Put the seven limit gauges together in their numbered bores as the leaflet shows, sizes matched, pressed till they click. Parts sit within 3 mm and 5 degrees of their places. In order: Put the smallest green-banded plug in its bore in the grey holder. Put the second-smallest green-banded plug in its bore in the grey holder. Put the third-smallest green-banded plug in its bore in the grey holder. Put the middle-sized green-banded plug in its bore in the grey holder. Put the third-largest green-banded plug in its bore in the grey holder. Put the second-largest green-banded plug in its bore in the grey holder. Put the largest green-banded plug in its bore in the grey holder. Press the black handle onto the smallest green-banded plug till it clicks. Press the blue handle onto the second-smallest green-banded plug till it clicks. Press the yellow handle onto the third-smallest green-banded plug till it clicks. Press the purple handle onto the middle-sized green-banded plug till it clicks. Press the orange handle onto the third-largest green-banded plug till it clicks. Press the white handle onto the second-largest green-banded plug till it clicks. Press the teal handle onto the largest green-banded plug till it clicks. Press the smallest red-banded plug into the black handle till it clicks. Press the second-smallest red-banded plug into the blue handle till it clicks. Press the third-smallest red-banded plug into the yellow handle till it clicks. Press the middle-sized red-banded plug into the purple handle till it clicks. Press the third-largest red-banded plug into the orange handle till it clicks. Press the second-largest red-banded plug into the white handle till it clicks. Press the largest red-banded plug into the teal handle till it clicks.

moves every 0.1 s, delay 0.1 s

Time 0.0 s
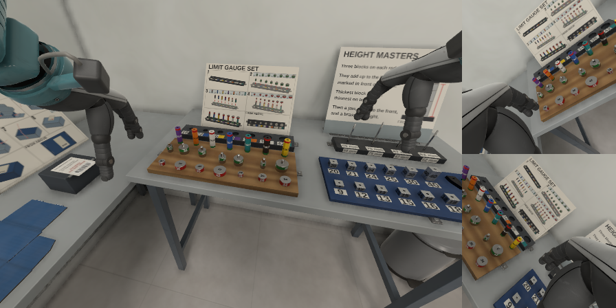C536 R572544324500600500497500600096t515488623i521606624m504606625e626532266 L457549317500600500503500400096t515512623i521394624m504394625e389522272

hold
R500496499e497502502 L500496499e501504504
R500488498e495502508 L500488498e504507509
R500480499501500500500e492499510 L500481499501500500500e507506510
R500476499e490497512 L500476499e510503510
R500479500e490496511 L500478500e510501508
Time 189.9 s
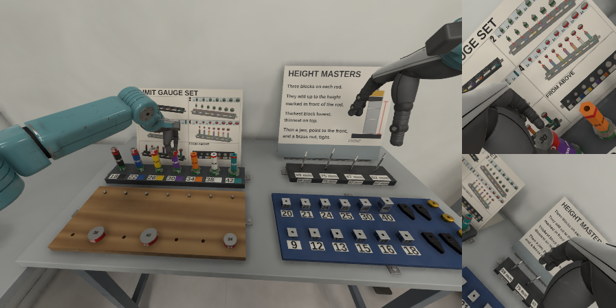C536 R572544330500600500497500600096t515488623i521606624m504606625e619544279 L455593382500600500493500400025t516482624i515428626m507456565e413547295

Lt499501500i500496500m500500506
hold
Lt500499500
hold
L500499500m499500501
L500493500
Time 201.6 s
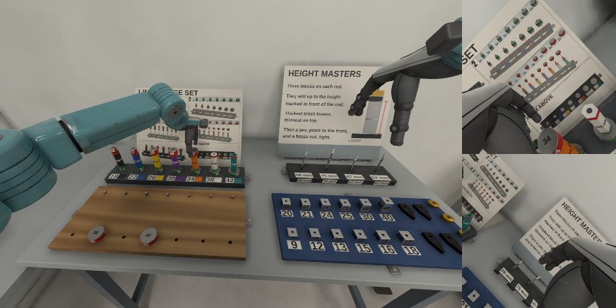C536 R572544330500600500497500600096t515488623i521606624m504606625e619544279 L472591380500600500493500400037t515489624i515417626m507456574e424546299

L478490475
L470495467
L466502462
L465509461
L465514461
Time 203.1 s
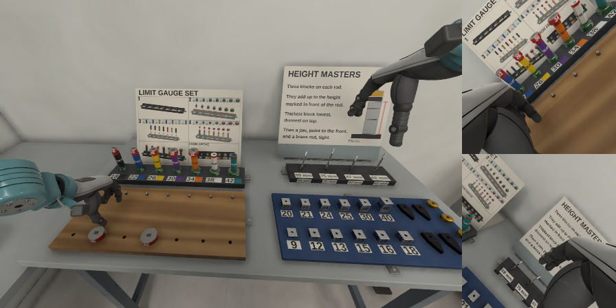C536 R572544330500600500497500600096t515488623i521606624m504606625e620544279 L423605327500600501493501400037t515489624i515417626m507456574e371550251

L482510479
L488506487
hold
L499501499
hold
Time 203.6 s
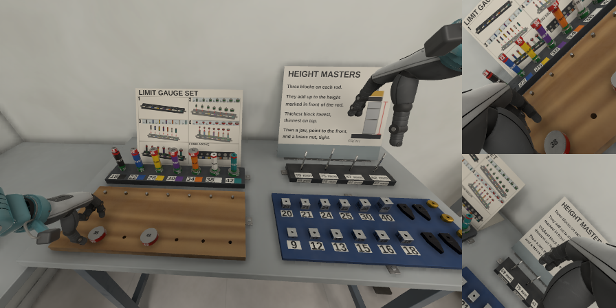C536 R572544330500600500497500600096t515488623i521606624m504606625e620544279 L416609319500600501493501400037t515489624i515417626m507456574e367550238

hold
L500506500t500497500i500501499
L500512500t500495500i500503499
L500515500i500504500
L500513500t500496500i500505500
L500509500t500496500i500505500
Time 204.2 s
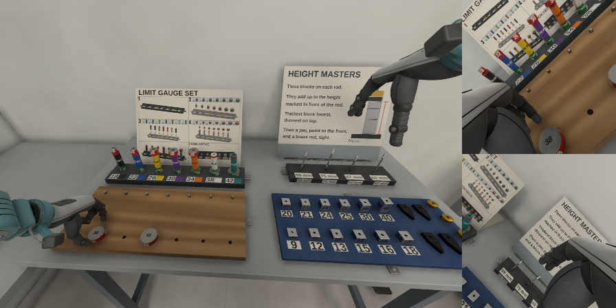C536 R572544330500600500497500600096t515488623i521606624m504606625e620544278 L416613319500600500493500400032t515485624i515419625m507456574e368551239

L500505500i500505500
Lt500496500i500505500
L500501500t500496500i500505500
Lt500496500i500505500
Lt500501500i500505500
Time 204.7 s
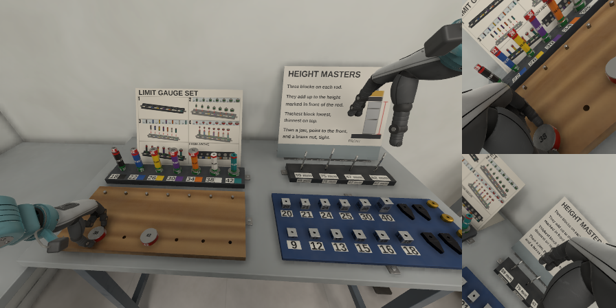C536 R572544330500600500497500600096t515488623i521606624m504606625e620544279 L416616319500600500493500400024t515481624i515427625m507456574e368551239

Li500505500
Lt500497500i501502500
Lt500492499i501506499m500500499
L500499500i501505499m500500497
L500493500t500492499i500506499
L502486502i500507499m500500497
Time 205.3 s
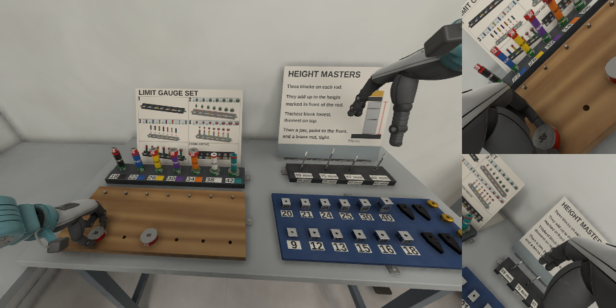C536 R572544330500600500497500600096t515488623i521606624m504606625e620544279 L416616319500600500493500400021t515479624i515431626m507456572e368551239

L510481508m500500497
L519480516i501507498m500500497
L529481525t501492499i501508498m500500497e509497537
L536482530t501491499i501509498m500500497
L539483533t501489498i501510498m500500497
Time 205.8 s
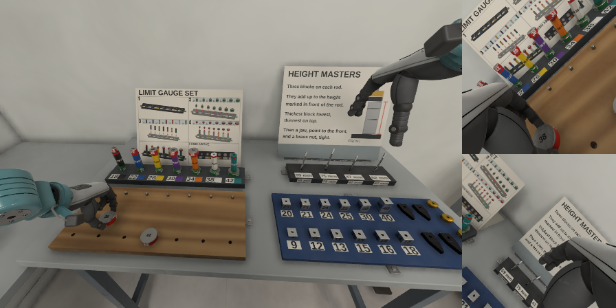C536 R572544330500600500497500600096t515488623i521606624m504606625e620544278 L425606326500600500493500400020t515479625i515431625m507456568e370550248

L540484533t501488497i502511497m500500497
L540484533t501487497i502512497
L540484533t501486497i502513496m500499498e530493544
L540483533e533491541
L540483533i501513497e536492538
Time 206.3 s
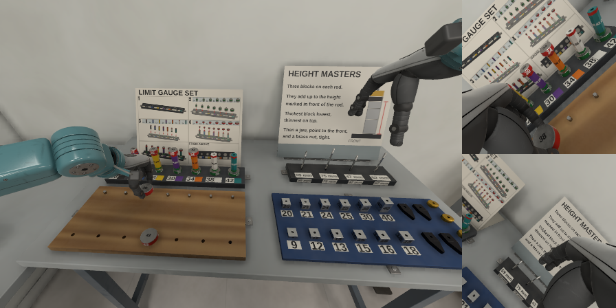C536 R572544330500600500497500600096t515488623i521606624m504606625e620544279 L446598343500600500493500400020t515479624i515431625m507456564e383548273

L540483533e538493535
L539484533e540493532
L539484533e541492528
L540485533
L540488533
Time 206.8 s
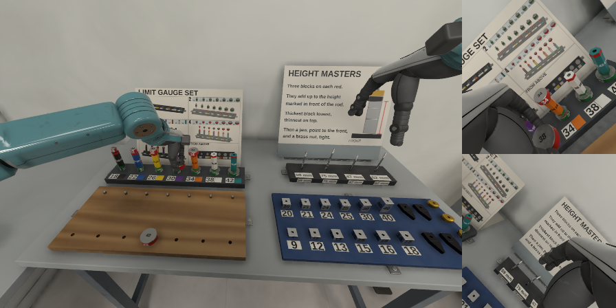C536 R572544330500600500497500600096t515488623i521606624m504606625e619544278 L467589360500600499493499400020t515478624i515431625m507455563e404544290

L540492534
L537495532
L533497527
L525501521
L517505515
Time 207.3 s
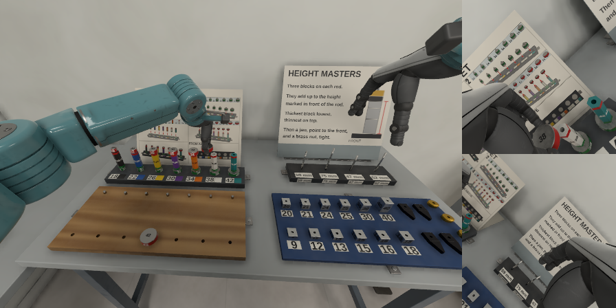C536 R572544330500600500497500600096t515488623i521606624m504606625e619544279 L487586376500600499493499400020t515478624i515431625m507455563e430543300

L507505508
L502502503
hold
hold
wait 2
L500502500
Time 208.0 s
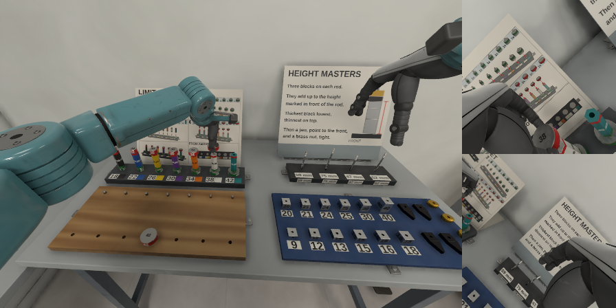C536 R572544330500600500497500600096t515488623i521606624m504606625e619544279 L490588379500600500493500400020t515478624i515431625m507455563e438544301

L500505500
L500507500
L500507500
L500506500
L500504500
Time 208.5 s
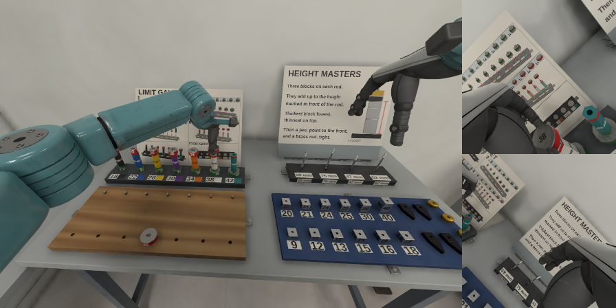C536 R572544330500600500497500600096t515488623i521606624m504606625e619544279 L490590379500600500493500400020t515478624i515431625m507455563e438545301

hold
hold
hold
L499506500t501481496i503518495
L499509500t501480495i503519494e499501500
L499512499
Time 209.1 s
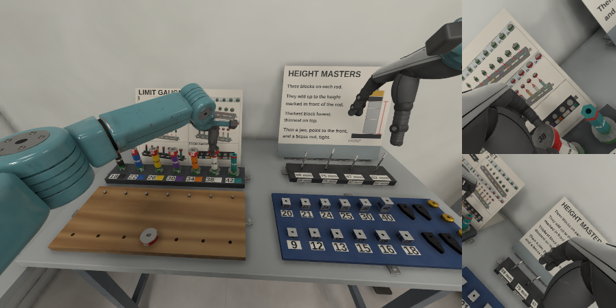C536 R572544330500600500497500600096t515488623i521606624m504606625e619544279 L490592379500600501493501400020t515478624i515431625m507455563e438546301

L499512499
L498513499
L498513499
hold
hold
